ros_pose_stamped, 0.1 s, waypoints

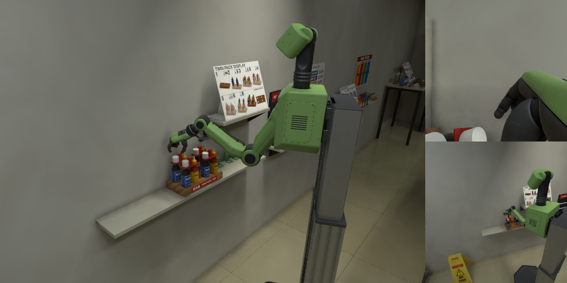R 630 -184 219, 26 -31 -91, 92 38 13, 28, tips 15 17 124, 15 76 125, 7 44 74, -10 40 66. Base. Camera 81 1209 844, 23 -91 -36, -97 -25 2
pose: {position: {x: 0.6301, y: -0.1843, z: 0.2194}, orientation: {x: 0.554, y: 0.806, z: -0.055, w: 0.200}}
gripper: {position: 0.0283}
thumb: {thumb_x: 0.0149, thumb_y: 0.0167, thumb_z: 0.1245}
index: {index_x: 0.0148, index_y: 0.0764, index_z: 0.1254}
middle: {middle_x: 0.0066, middle_y: 0.0436, middle_z: 0.0738}
ring: {ring_x: -0.0098, ring_y: 0.0404, ring_z: 0.0656}
base: {forward: 0.0000, left: 0.0000, turn_left: 0.000}

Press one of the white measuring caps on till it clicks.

pose: {position: {x: 0.6191, y: -0.1778, z: 0.2199}, orientation: {x: 0.595, y: 0.787, z: -0.031, w: 0.159}}
gripper: {position: 0.0102}
thumb: {thumb_x: 0.0149, thumb_y: 0.0287, thumb_z: 0.1245}
index: {index_x: 0.0148, index_y: 0.0644, index_z: 0.1253}
middle: {middle_x: 0.0066, middle_y: 0.0437, middle_z: 0.0731}
ring: {ring_x: -0.0096, ring_y: 0.0403, ring_z: 0.0647}
base: {forward: -0.0002, left: 0.0000, turn_left: 0.000}
